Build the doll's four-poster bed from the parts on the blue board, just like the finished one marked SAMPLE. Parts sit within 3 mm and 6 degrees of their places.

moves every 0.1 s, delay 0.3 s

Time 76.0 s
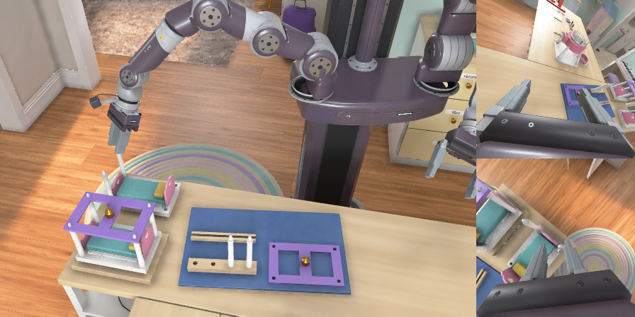C543 R415708484467591474439500579034e485610507 L626681420454553429412468534094e651587492

R527493457496503505500
R527495460496503504500
R528496461497502503500
R531496461498502502500
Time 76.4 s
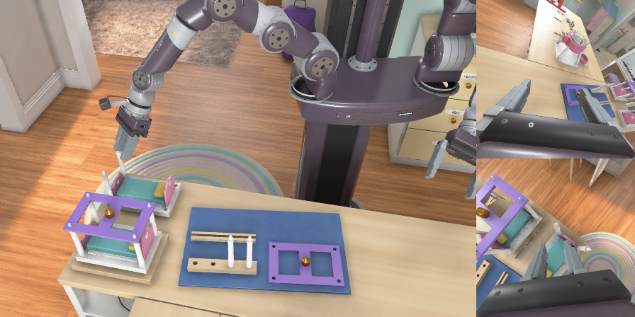C543 R425701467460587471441500581034e493601499 L626681420454553429412468534094e651587492

R534496461498503502500
R537498462498503501500
R540500464499503499500
R540501465500503498500
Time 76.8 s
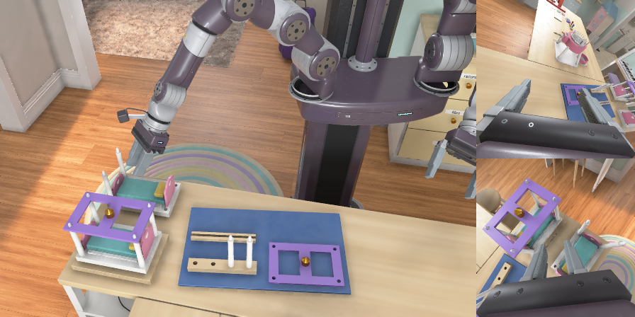C543 R437698450454584470444499583034e502597489 L626681420454553429412468534094e651587492

R541501466501503497500
R543501468502502496500
R545502470502502494500
R545503471502502494500
